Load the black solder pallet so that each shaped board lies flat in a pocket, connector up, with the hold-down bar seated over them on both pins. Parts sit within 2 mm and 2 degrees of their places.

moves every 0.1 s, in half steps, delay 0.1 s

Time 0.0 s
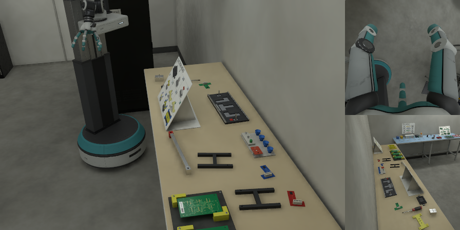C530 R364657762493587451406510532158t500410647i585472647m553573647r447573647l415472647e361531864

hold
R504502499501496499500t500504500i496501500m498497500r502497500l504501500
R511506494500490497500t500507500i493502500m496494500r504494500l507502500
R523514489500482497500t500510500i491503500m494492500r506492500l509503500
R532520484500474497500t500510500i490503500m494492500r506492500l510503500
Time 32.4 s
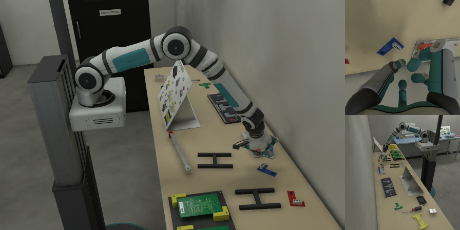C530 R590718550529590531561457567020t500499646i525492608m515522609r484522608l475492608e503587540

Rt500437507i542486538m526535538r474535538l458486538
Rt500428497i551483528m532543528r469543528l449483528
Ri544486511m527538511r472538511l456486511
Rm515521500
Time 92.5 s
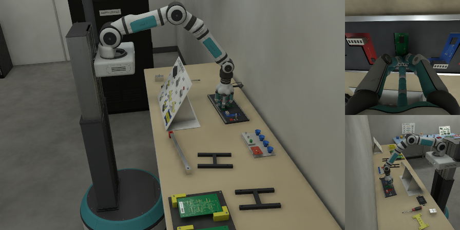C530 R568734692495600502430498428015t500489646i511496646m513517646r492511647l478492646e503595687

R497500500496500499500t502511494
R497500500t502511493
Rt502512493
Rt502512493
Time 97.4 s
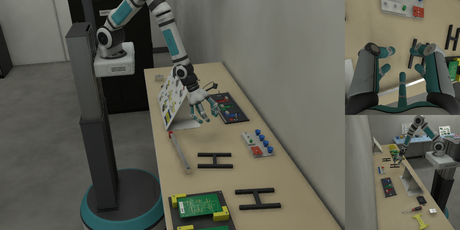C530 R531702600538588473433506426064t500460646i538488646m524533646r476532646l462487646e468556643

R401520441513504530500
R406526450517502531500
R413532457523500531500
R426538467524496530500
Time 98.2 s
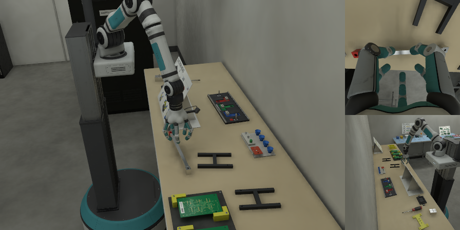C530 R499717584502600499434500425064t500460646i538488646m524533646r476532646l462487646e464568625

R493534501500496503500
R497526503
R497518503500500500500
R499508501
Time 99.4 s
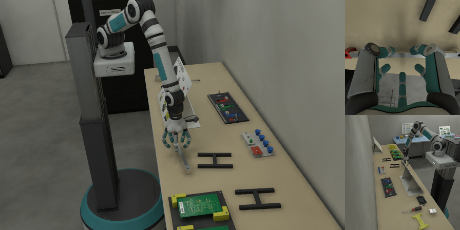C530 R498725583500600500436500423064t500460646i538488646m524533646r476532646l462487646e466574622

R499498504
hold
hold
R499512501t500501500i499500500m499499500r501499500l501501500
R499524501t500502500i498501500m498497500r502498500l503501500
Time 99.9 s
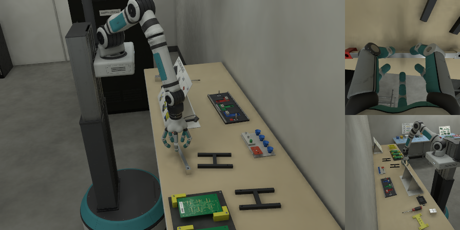C530 R498725584500600500436500423064t500460646i538488646m524533646r476532646l462487646e467574622

R499530501499500499500t500506499i492502498m495493498r505493498l508503498
R499528501t500500501i501500500m499500500r500500501l500500501
R497522503t500499501i501500501r499501501l499500501
R497516503m502503501l497499501
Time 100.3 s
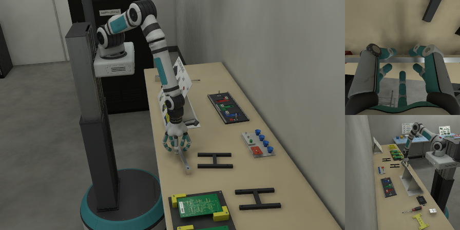C530 R498732584500600500436500423057t500463647i535489645m521529646r479529646l466489646e468579620

R499508501t500499500r499501500
hold
hold
hold
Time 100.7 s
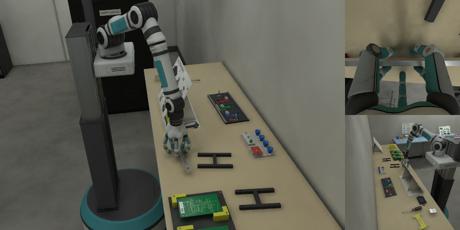C530 R498734584500600500436500423061t500461647i537488647m522531646r477531647l464488647e469580620

Rt500505500i496501500m498497500r502497500l504501500
Rt500508500i493502500m496495500r504494500l507502500
Rt500511500i490503500m494492500r506492500l510503500
Rt500511500i489503500m493491500r507491500l511504500
Rt500511500i488504500m493490500r507490500l511504500
Rt500506500i489504500m493490500r507491500l511503500
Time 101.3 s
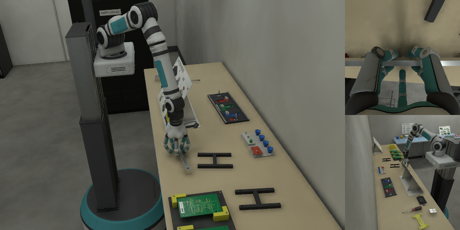C530 R498734584500600500436500423039t500473647i527491647m516523647r484523647l474492647e469580620

Rt500500499i497501499m497495500r503495500l506501499
Ri500500499m497494499r503496500l506500499
Rt500508497i491503496m498494497r503496497l507500496
Rt500513495i485506493m496490494r506492494l512501494
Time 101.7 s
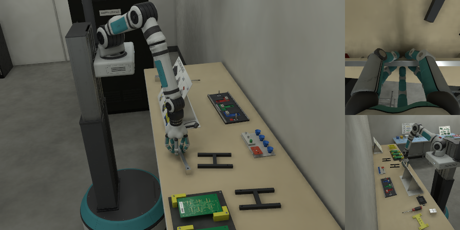C530 R498734584500600500436500423029t500474647i524491648m511519647r488516647l479495647e469580620

Rt500516494i481508490m494488492r508489492l515502492
Ri484507491m496487493r506492494l514499493
Ri486507492m499488495r503496497l514496494
Ri487508492m501489496l512494495
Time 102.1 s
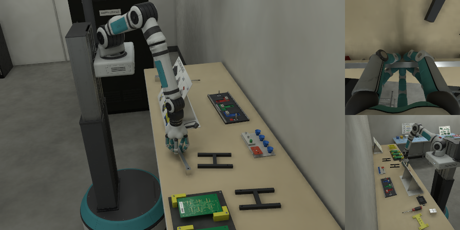C530 R498734584500600500436500423016t500480646i518492646m506516644r494509641l482500645e469580620

R499492501m502489496l512493495
R499486501
R497476503i487509492m503489496l512492495
R497468503
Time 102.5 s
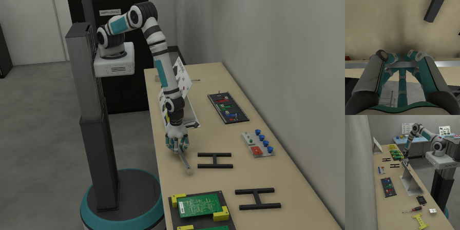C530 R498732584500600500436500423016t500479646i518492646m506516644r494509641l482500645e468578620

R499460501i486510492r501497498l512491496
R499458501m504488497l512490496
R499464501i487511492
hold
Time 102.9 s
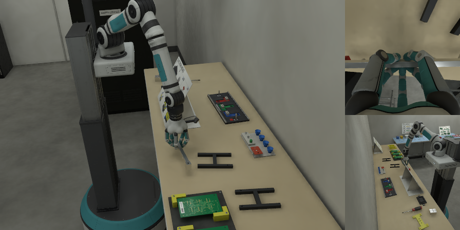C530 R498725584500600500436500423016t500479647i518492646m506516644r494508641l482499645e466572623

Rm505488496l512489495
hold
hold
R499466501t499512494i488512492m506488497r501497498
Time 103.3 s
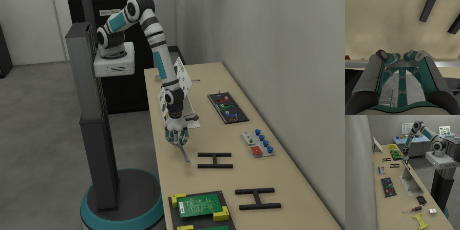C530 R498724584500600500436500423016t500479647i518492646m506516644r494508641l482499645e466572623

R499434501499498499500
R504410504494494494500
R510404510489488492500
R526406514480476486500
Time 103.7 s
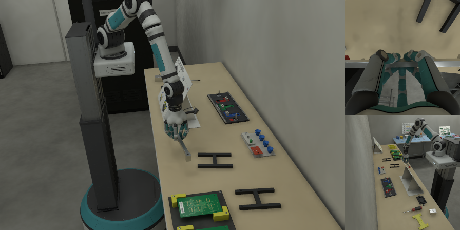C530 R499710584503600497438499421016t500479647i519492646m506516644r494508641l482499645e461559631

R537418520473466479500
R545432522467462476500t499512494i488513492r502496498
R553442526466462478500
R558452529464460479500
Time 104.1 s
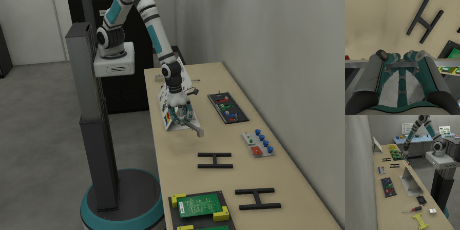C530 R508693588521595479459489410016t500479647i519492646m506516644r494508641l482499645e456548643

R564458532463458478500
R571462542463456480500
R580466550464456482500
R584474554465454485500
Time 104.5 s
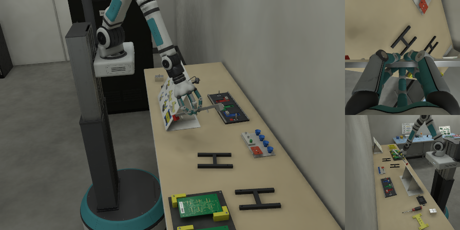C530 R524684595543583464485467407016t500479647i519492646m506516644r494508641l482499645e457545651

R587480560466452489500t499512494i488513491r502496497l512490496
R587486569470450496500
R587492574473450502500
R581496580475452506500
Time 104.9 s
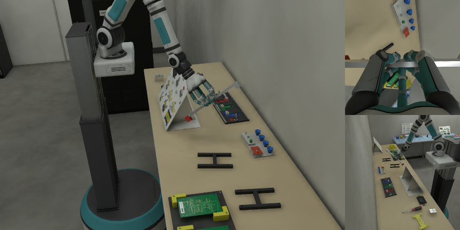C530 R544680608560571465516446417016t500479647i519492646m506516644r494508641l482499645e464547656

R577496584475452509500
R571496590476452510500
R564498594476452510500t499512493i488514491r502495496
R556496597476452507500
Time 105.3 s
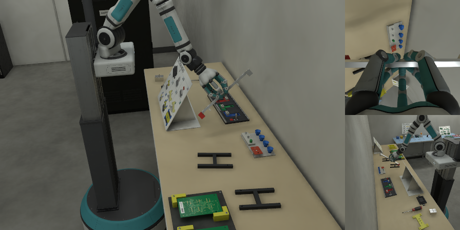C530 R561680627566570474546434440016t500479647i519492646m506516644r494508641l482499645e470549663

R550496600476452507500
R542500603475452509500
R535500604473450510500
R526504604473450516500
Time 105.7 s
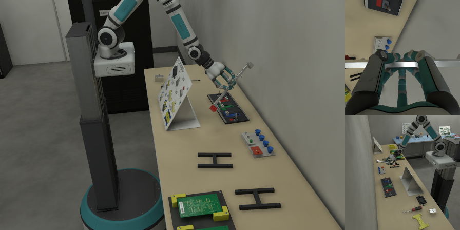C530 R572680649569571485566430474016t500479646i519492646m506516644r494507640l483499645e474551671

R519508600476450524500
R513516592480452531500
R509522582483454537500
R505526572485458541500
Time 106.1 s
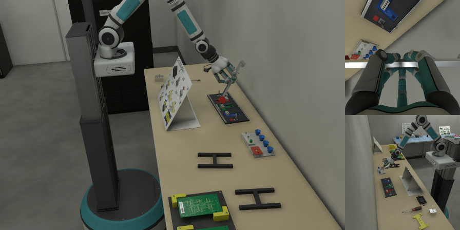C530 R576684671558582496581443513016t500479646i519492646m506516644r494507640l483499645e478553678

R502528566486460543500
R499534558489462543500
R499538550492464542500t499513494
R499544544495464542500
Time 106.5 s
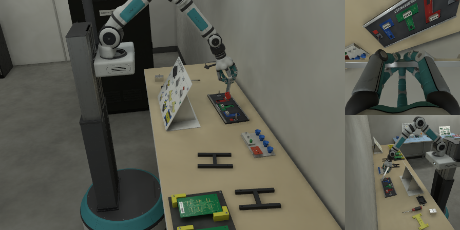C530 R576692684529596500587474543016t500479646i519492646m506516644r494507640l483499645e486561684

R499552538496464541500
R499560530496466535500t499513493
R497564523496470530500t499513493
R497560514499478518500t499513493
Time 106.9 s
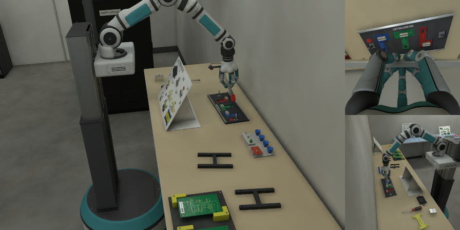C530 R575704692501600500576500565016t500479647i519493646m506516644r494507640l483499645e497579688

R499554504500486508500t499513493
R499542499t499513493
R497534497t499513493
R499524499501500499500t499513493
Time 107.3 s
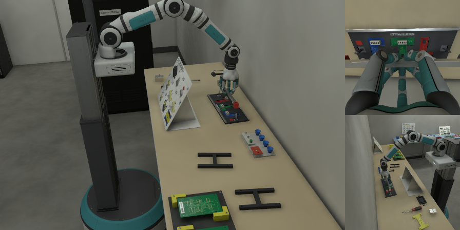C530 R575716694494600499570505571016t500479646i519493646m506516644r494508640l483499645e501588688

R499518499t499513493
R499508499t499513493
Rt499513493
Rt499513493
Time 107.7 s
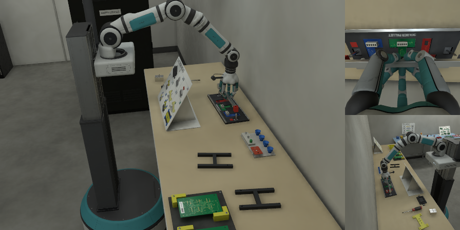C530 R575720694494600499570505571016t500479646i519493646m506516644r494508640l483499645e502590688

R497496497t499513493
Rt499513493
Rt499513493r503496497
Rt499513493
Rt499513493
Rt499513493
Rt499513493
Rt499513493
R499496496t499513493
Rt499513493
Rt499513493
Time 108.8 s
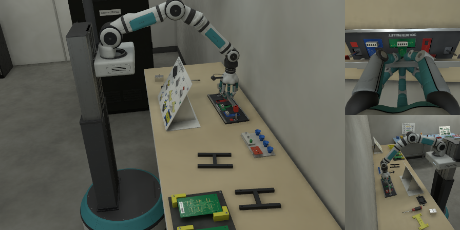C530 R575720694494600499570505571016t500479646i519493646m506516645r494508640l483499645e502590688

Rt499513493
Rt499513493
R497500497500500503500t499513493
R500506494t499513493
R500510494500498503500t499513493
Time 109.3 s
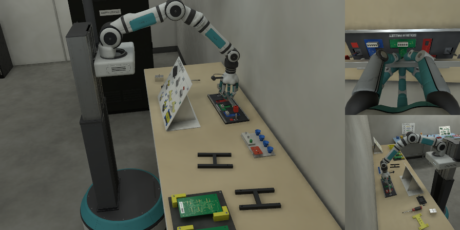C530 R575720693493600499570505571016t500479646i519493646m506516645r494508640l483499645e502591688

R499508496501498501500t499513493
R499506499t499513493
R499506499t499513493
R497506500t499513493
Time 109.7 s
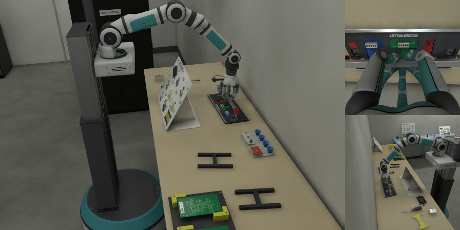C530 R575723693492600500569506572016t500479646i519493646m506516645r494508640l483499645e503593688

R499506499t499513493
R497504497t499513493
R497500497t499513493
Rt499513493
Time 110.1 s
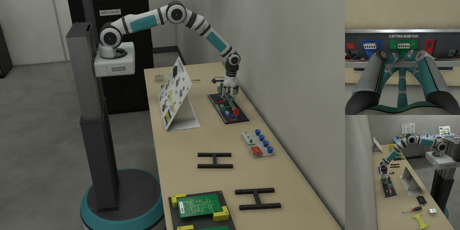C530 R575724693492600500569506572016t500479646i519493646m506516645r494508640l483499645e503594688

Rt499513493
Rt499513493
R499500499t499513493
R499508499t499513493
R499514499t499513493
R499518499t499513493i487514491
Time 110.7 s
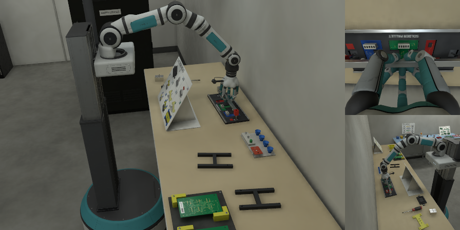C530 R575726693492600500569506572016t500479646i519493646m506516645r494508640l483499645e503596688

R499520499t499513493
R497522497t499513493
R497518497
R496514499
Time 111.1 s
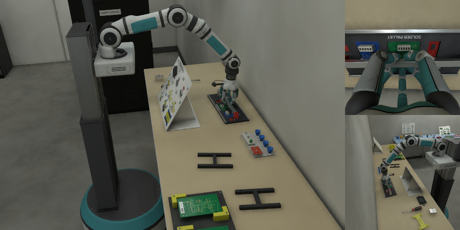C530 R575731693492600500569506572016t500479646i519493646m506516645r494508640l483499645e504600688

R499508499
hold
R499500499
hold
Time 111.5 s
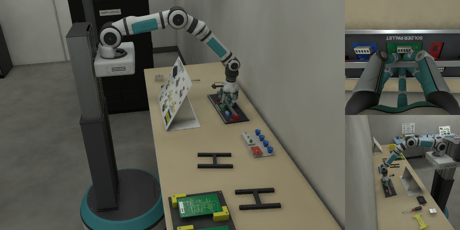C530 R575733693492600500569506572016t500479646i519493646m506516645r494508640l483499645e505601688

hold
Rt499507497i493506496m501495498r501498498l505498498
Rt500501500i499500500m500499500r500499500l501500500
Rt500499500i501500500m501500500r500501500l499500500
Rm501500500r500501500l499499500
Rt500499500i501501500m502501500r499501500l499498500
Rt500499499i502501500r499501500l499498500
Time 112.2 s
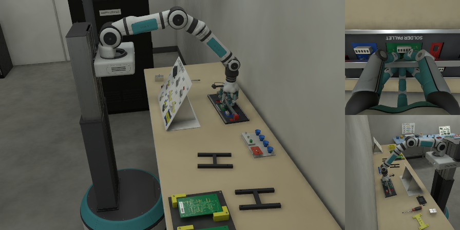C530 R575733693492600500569506572021t500476647i520491647m506518644r493509641l481499645e505601688

Rm503501500r499501500l498498500
Rt500499499l499498500
Rt500498499i504500499m504502500r498502500l497497500
R497496500500500497500t500495500i507500500m507504501r495506502l494494501
R497496500500500494500t500497500i507500500m508504501r495507503l493493501
R499494501500500494500t500495501i510499501m511507502r493511504l490491501
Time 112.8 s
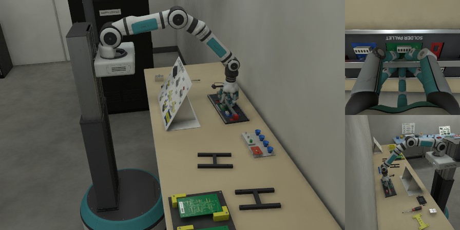C530 R575733693494600500569504572031t500472646i525492646m512522645r489514642l475495645e504600688

R499494501500500494500m510506502r494509504l492492501
R499494501501500493500t500494501i511497501m511508502r493510503l490492501
R497494500500500494500t500497500i508497501m503503501r496506502l494496501
R497494500500500494500t500495500i510496501m501503500r495507501l495499501
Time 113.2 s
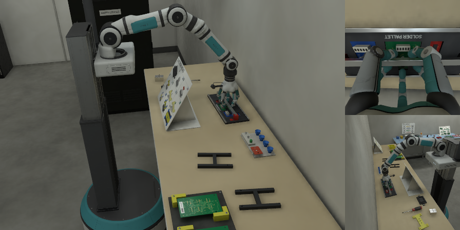C530 R576732694498600500569501572051t500467647i533491646m523529647r482525646l465487647e504597688

R499492501m498500500l500502500
R499488499t500494500m501503499r496506500l498501500
R500474497t500497500i499500500m500502500r498503500l500501500
R500450497t500494500i500499500m503504500r497505500l496499500
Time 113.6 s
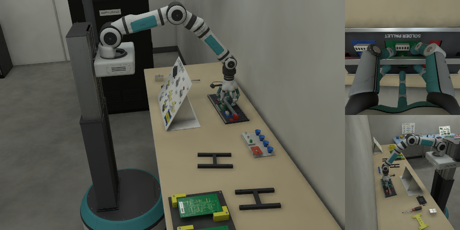C530 R576729694500600500569500572060t500462647i540488647m522531647r478530646l463488647e503594688

R496424499500500494500t500493500i503498500m504506500r496506500l494498500
R490408499501500484500t500491500i507497500m506508500r494508500l491497500
R484400496503500475500i506498500l493498500
R477402495504500467500
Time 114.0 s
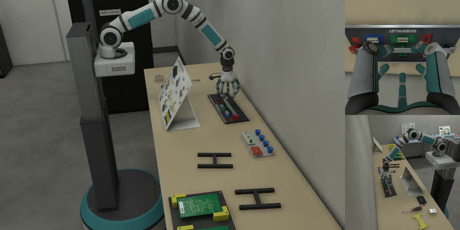C530 R575711694511599501569492572077t500453647i544485647m527538647r473537647l456485647e496576688

R474410495504500462500
R474422495504500459500
R472438495502500458500
R472452495502500458500
